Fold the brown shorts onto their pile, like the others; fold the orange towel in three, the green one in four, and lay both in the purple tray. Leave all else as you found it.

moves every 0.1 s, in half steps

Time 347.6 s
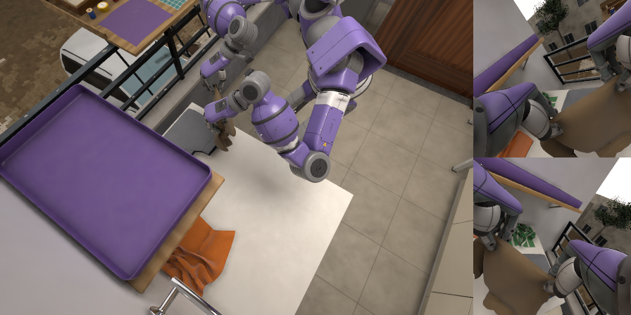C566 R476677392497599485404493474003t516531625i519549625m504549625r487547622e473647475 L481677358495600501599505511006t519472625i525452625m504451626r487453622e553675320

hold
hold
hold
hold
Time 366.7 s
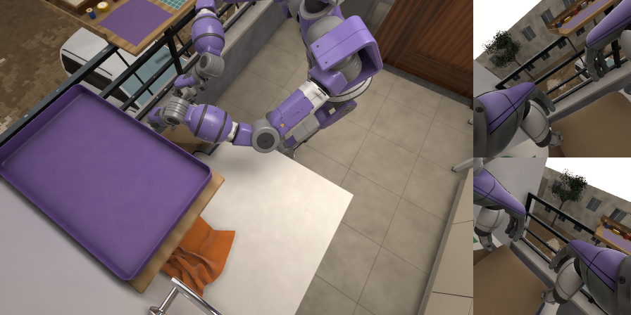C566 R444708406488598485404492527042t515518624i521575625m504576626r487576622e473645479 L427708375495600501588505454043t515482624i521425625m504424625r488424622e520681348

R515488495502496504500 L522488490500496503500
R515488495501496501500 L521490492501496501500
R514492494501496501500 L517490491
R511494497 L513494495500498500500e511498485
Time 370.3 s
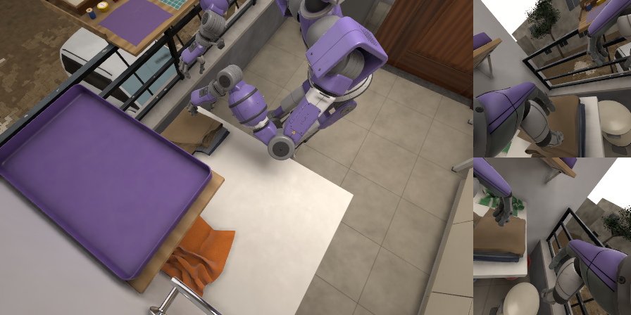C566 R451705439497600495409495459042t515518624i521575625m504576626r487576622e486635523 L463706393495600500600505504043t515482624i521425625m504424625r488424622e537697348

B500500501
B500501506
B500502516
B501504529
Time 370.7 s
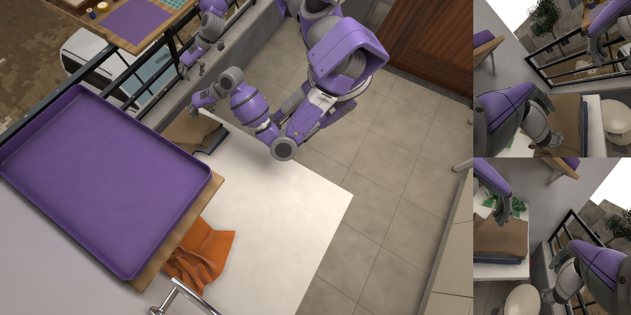C566 R451706434497600495410495456042t515518624i521575625m504576626r487576622e484635521 L464706389495600500600505507043t515482624i521425625m504424625r488424622e538697347

B502505541
B503506552
B503507561
B503508568
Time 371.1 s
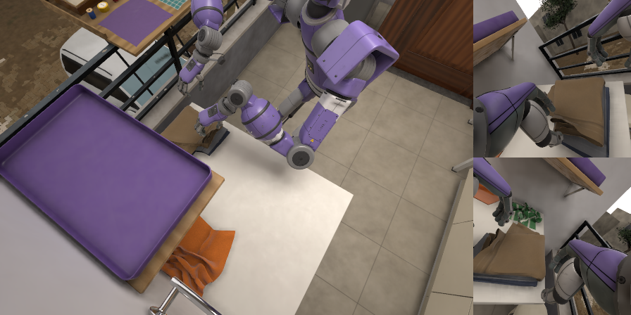C566 R453706411498600494418495443042t515518624i521575625m504576626r487576622e473635503 L473706368495600499597505522043t515482624i521425625m504424625r488424622e551697340

B503509574
B503510578
B503510579
B503510579
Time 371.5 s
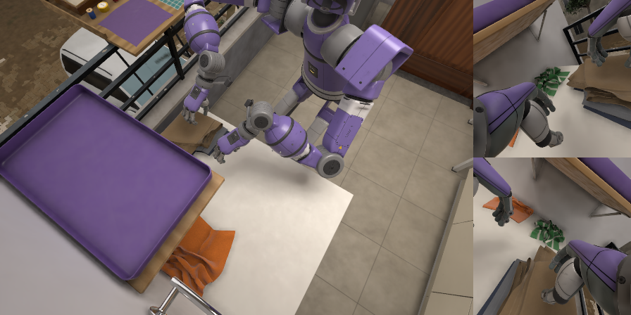C566 R462706379499600494433495426042t515518624i521575625m504576626r487576622e461635474 L491706341495600498590505544043t515482624i521425625m504424625r488424622e574697332

B503509577
B503509575
B502508567
B502507559
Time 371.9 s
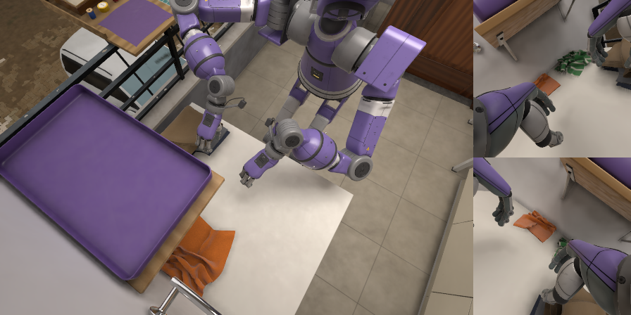C566 R477706351500600494451495413042t515518624i521575625m504576626r487576622e455635443 L513706321496600497578505562043t515482624i521425625m504424625r488424622e597697329

B502506550
B502505540
B501503529
B501502517
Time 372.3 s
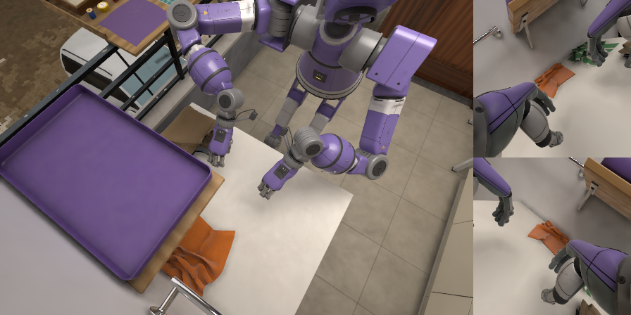C566 R486706339501600494460495409042t515518624i521575625m504576626r487576622e455635425 L525706313496600497572505570043t515482624i521425625m504424625r488424622e610697330

hold
hold
hold
hold
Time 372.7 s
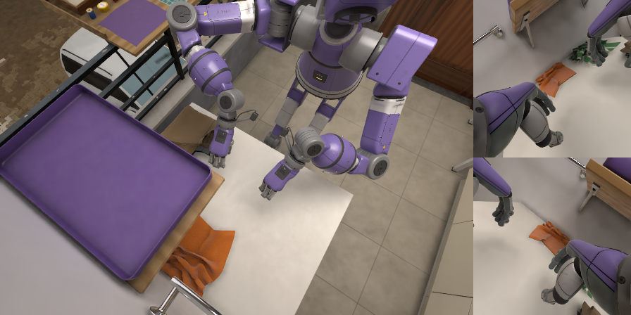C566 R486706339501600494461495408042t515518624i521575625m504576626r487576622e455635424 L526706313496600496571505570043t515482624i521425625m504424625r488424622e611697330

hold
R495502493t500501500i500499500m500498500r500498500 L493502493t500499500i500501500m500502500r500502500
R489504482t500502500m500499500r500497500 L484504485500498500500t500498500m500501500r500503500
R483506471t501509498i500495499m500497499 L473506476501494501500t501491499i500505500m500502500
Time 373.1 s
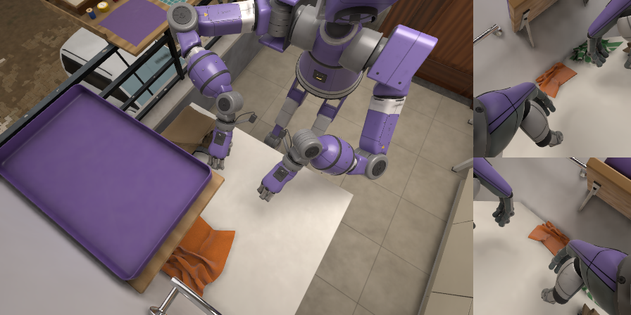C566 R485706336501600494461495408040t515519624i521575625m504574625r487574622e455635423 L524706311496600497570505571040t515481624i521425625m504426625r488426622e609697330

R477506460t500501500i500499500m500499500 L466508466500492503500t500500501i500501500m501500500
R471510452497502500500t501508499i500496500m500497500 L457510458500492503500t500493499i500504499m500503499
R468514446t500498501i500500501m500499500e508504464 L452514454500492503500t499502500i500499500m500502500
R465518444499502499500t500503500i500498500m500499500e511504458 L449518452500490503500i500500501m500501500
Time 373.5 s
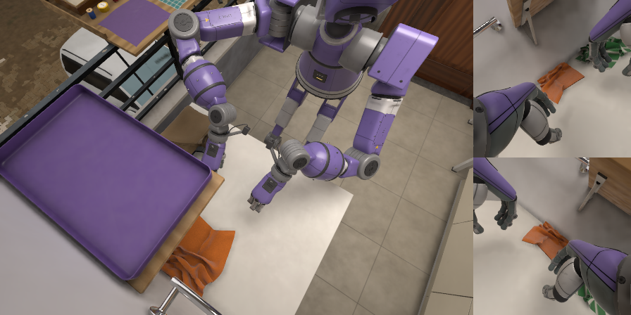C566 R479709326501600493460494409032t516524624i521571625m504572625r487573622e457636417 L515709302495600497566505575033t515477624i521428625m504428625r488427622e602695330

R465518444t499496501i500501500e511508461 L451520453500490503500i500499501
R465522444497502500500e514512458 L452520451500490503500
R465522444 L454522453500490503500
R465526444497502500500 L455524454499490504500
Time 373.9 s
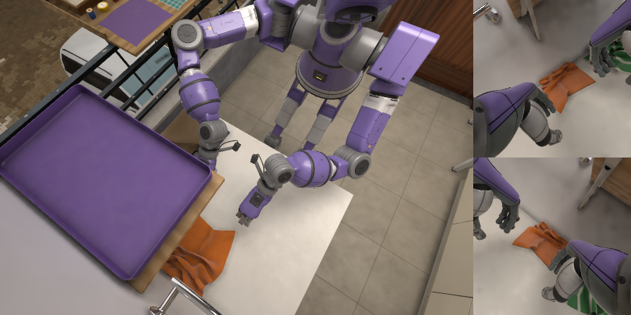C566 R471713314502600493459494409035t515522625i521572625m504572625r487573622e460638408 L505713292494600498560506580036t515479624i521428626m504428625r488427622e593692329

R465526444 L458528454499490504500
R466528442499502499500 L460528455500488503500
R467528444 L461530457500488503500
R468532446497502500500e529522450 L464532459500488503500
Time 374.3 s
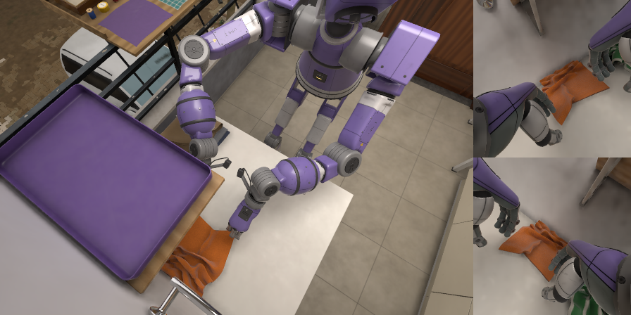C566 R464719302503600492458494410036t515521625i521572625m504572625r487573622e464643398 L496719282492600497553506584036t515479624i521428626m504427625r488427622e584688330

R468534449497502500500 L468534461499488501500
R471534455 L471534463499488501500
R475530462499502499500 L474530469499490501500
R482524470 L482526478500492500500
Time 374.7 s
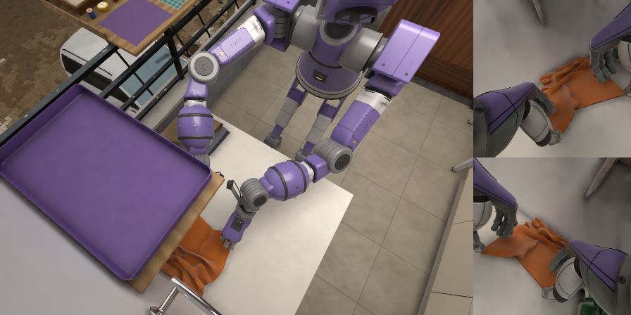C566 R459726293504600491457494410036t515521625i521572625m504572625r487573622e471649389 L490726275492600497547506588036t515479624i521428626m504427625r488427622e575684331

R488518478 L489516485
R494510489 L495508493499498501500
hold
hold
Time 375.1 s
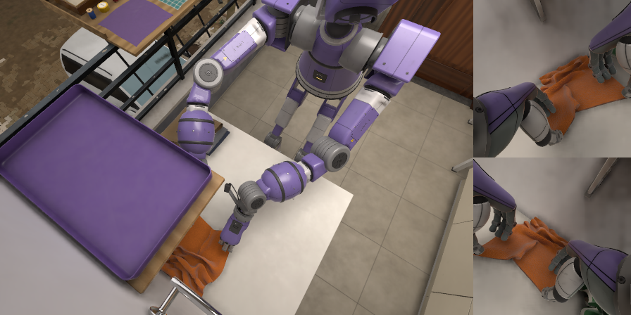C566 R458728290503600491457493410036t515521625i521572625m504572625r487573622e474653385 L490728274492600496545507589036t515479624i521428626m504428625r488427622e572682332

L500500500
hold
hold
R500504500 L500504500499500499500
R500508500499500501500 L500508500497500500500
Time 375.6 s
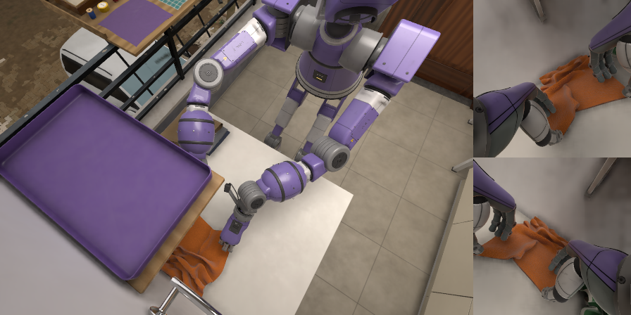C566 R458728290503600491457493410036t515521625i521572625m504572625r487573622e474653386 L490728274492600496545507589036t515479624i521428626m504427625r488427622e572682332

R500514500497500503500 L499512501497500500500
R500516500497500503500 L500516500496500502500
R501518501496500504500 L500518503494500500500
R501516501 L501518501494500500500
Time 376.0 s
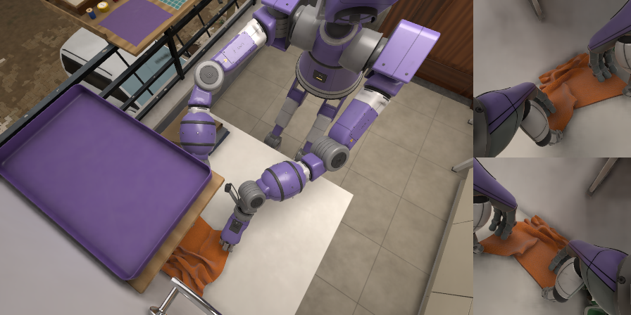C566 R458732290500599488457489410036t515521625i521572625m504572625r487573622e475655386 L489732274492599492545511589036t515479624i521428626m504427625r488427622e572683333

R500514500497500503500 L499514501
R500510500 L500510500497500500500
R500506500499500501500 L500504500
hold
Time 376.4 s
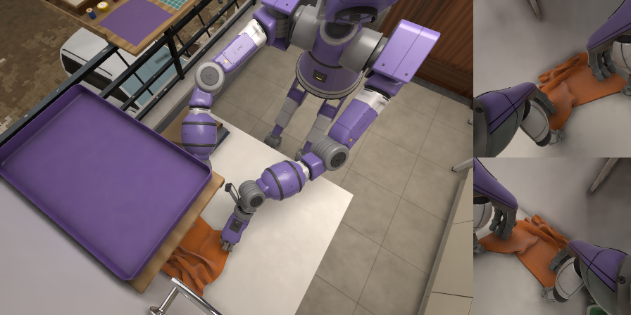C566 R458733290499599487457488411035t515522625i521572625m504572625r487573622e475656386 L490733274492599491545512588036t515478624i521428626m504428625r488427622e573684334

hold
R499504499499500501500t500504500i500498500m500497500r500497500 Lt500499501i500504500m500502501r500503500
R499504499497500500500t500506500i500496500m500495500r500495500 L500502497499500501500t500496501i500506500m500504501r500505500
R499506499497500500500i500496500m500495500r500495500 L498504496497500503500i500507499m500505500r500505500
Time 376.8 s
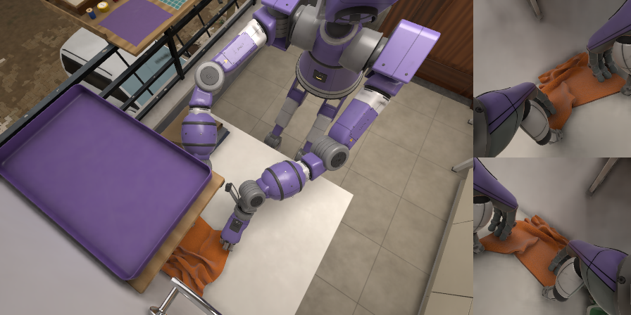C566 R458733290499599486457487411030t515524625i521570625m504569625r487570622e475656386 L489733274491599490545513588031t515477625i521432626m504430626r488430622e573685334

R497506497496500502500t500506500i500496500m500495500r500495500 L498504496496498502500t500495500i500507500m500506500r500505500
Rt500506500i500496500m500495500r500495500 L498506496496498502500t500494500i500506500m500506500r500505500
R498506496497500503500i500496500m500495500r500495500 L498506496496500502500t500494500i500505500m500506500r500505500
R498506496497500503500t500506499i500496500m500495500r500495500 Lt500494500i500506500m500506500r500505500
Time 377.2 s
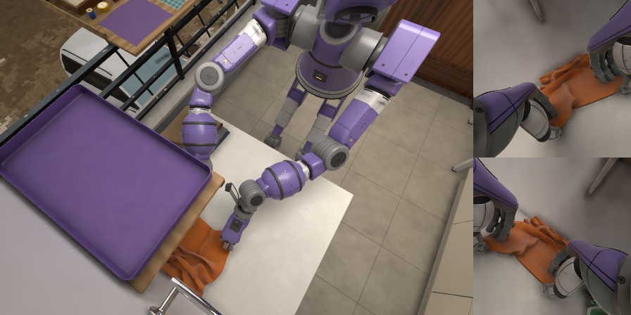C566 R457733290498599484457485411020t515529625i521565625m504563625r487564622e475657386 L489733274490599488545516588020t515473625i521438626m504436626r488435622e573685334

R498506496496500502500t500506499i500496500m500495500r500495500 L500506497497500500500t500494500i500506500m500506500r500505500
R497506497i500495500m500495500r500494500 L500506497496500502500t500494500i500506500m500506500r500505500
R497504497496500502500t500504500i500495500m500495500r500494500 L500506497496500502500t500494499i500507499m500506499r500506500
Ri500495500m500495500r500494500 L501506496t500493499i500507499m500506499r500506500
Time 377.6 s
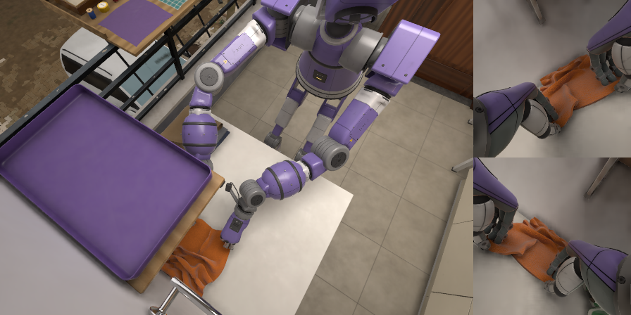C566 R457733289497598481457481411009t515534624i521560625m504557626r487557622e475658387 L489733273488598485545518588006t515466625i521446626m504444625r488443622e573686334

R499504499496502502500t500503500i500495500m500495500r500494500 L500506497497500500500t500493499i500506499m500506499r500506500
R499506499t500505500i500495500m500494500r500494500 L500506497496500502500i500506499m500505500r500506500
R499506499499500501500t500506500i500494500m500494500r500494500 Lt500493499i500501499m500505500r500506500
Rt500507499i500493499m500493499r500495500 Lt500498499m500505500r500506500
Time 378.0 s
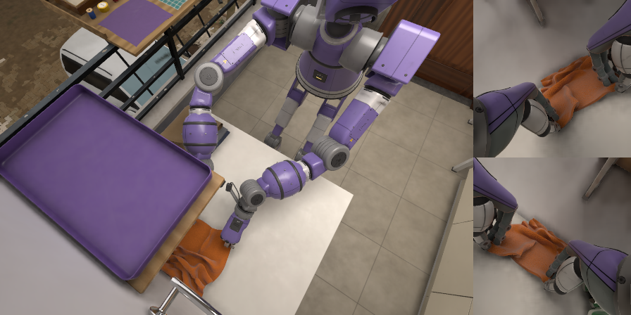C566 R457733289496598479457479412006t515534626i521556626m504554627r487550622e474658387 L489733273487598483544521587001t515464625i522447626m504449626r488450622e574686334

R499508499t500503499i500493499m500498499 L500508497t500493498i499504499m500501499
R499510499500500500500i500492498m500498498 Lt501487496i499509498m500503498
Rt500511498i500496499m500495498 Lt501481493i499512496m500504497
Rt500517495i499494497m500493497 Lt501479493i499512495
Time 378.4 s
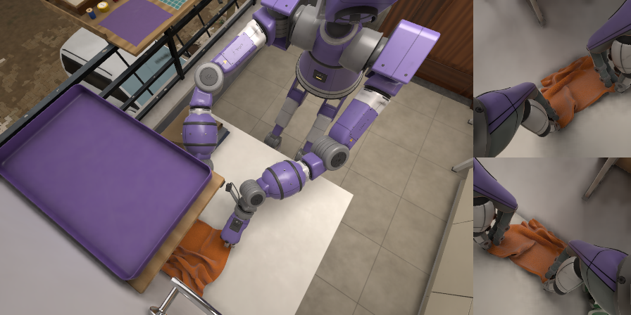C566 R457733288496598479457479412004t516534626i521551626m504553627r487547622e474658387 L488733272487598483545521587000t516463625i522448626m504450625r488453622e574686334

Rt501523493i499491496m501491497 Li499512495m501505497
Rt501524491i499490495m501491496 Lt501480493
Ri499489496
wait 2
R502502504 L504500501500502500500
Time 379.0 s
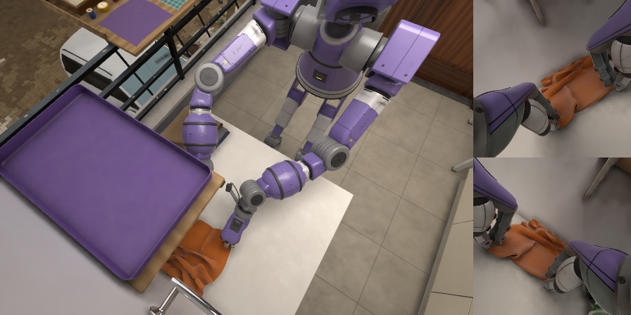C566 R457733288496598479457479412001t517535626i521552626m503552626r487547622e475658387 L488733272487598483544521587000t517462625i523448626m504449625r488453622e574686334

R506496508e490488508 L510492504500504500500
R509488514500498500500 L517482505500508500500
R514480518 L523474507500512500500e544510481
R520474523500496500500 L534474510500516500500
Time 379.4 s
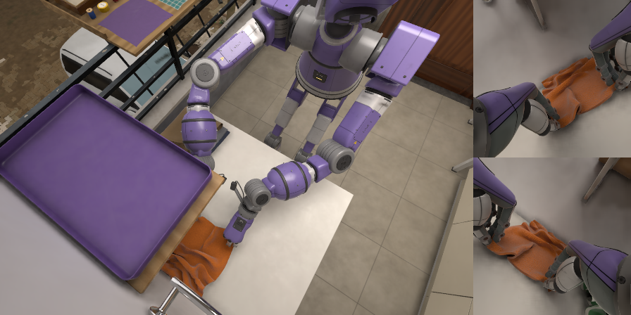C566 R458730291496598479458479412001t517536625i521553626m503551626r487547622e471656390 L492730273486598484549521585000t517462625i523448626m504449625r488453622e580689332

R525474526500496500500 L540474512500518500500
R531478531499494501500 L545478513499518501500
R534482534497494500500 L548480516499518501500
R537484534497494500500t500522492 L550484516499518501500
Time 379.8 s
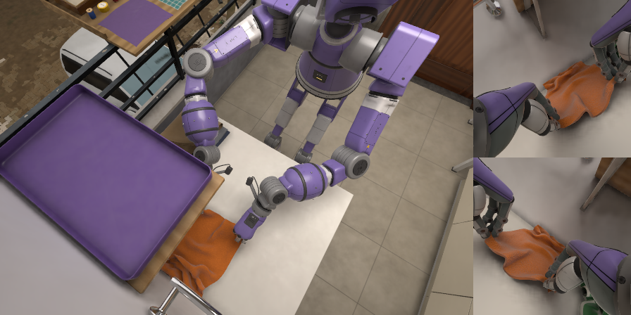C566 R464726296495597478461478411001t517536625i521553626m503551626r487547622e466654398 L499725276484597484558522578000t517462625i523448626m504449625r488453622e594692329

R538484532 L549484515499518501500
R537484531499496501500e484490526 L546484515499516501500
R535482529499494501500 L546482515499516501500
R535480529 L546480515499516501500
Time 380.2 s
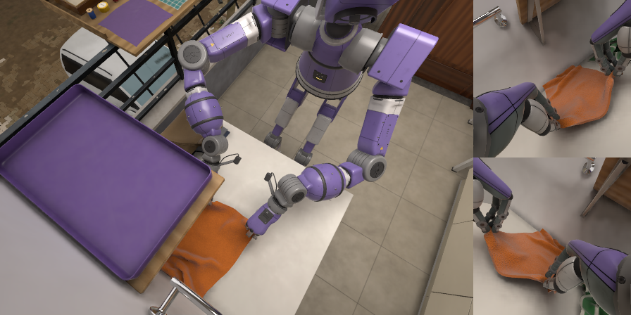C566 R471722303495597476464476410001t517536625i521553626m503551626r487547622e462652404 L509722279481597485567524570000t517462625i523448626m504449625r488453622e607694327

R535476527497496500500 L545478513499512501500
R535474527 L543474515499510501500
R534474525499496501500 L543474515501510501500
R534470522 L543472515501510501500
